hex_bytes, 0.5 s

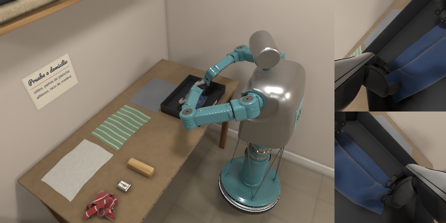R 180 1170 1444, 12 99 -7, -83 14 54, 28, tips 15 25 124, 21 69 125, 4 69 125. L 66 1170 1269, 12 99 -7, 83 -14 -54, 28, tips 15 -25 124, 21 -68 125, 4 -69 125. Base. Camera 2006, -4 68 74, 100 6 0

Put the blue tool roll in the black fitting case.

8017A876D7748048008EF7FD79A7FF8018648007FF86480080884C75F88D7FB8008847FD8737FF8017858017FF785801800800800
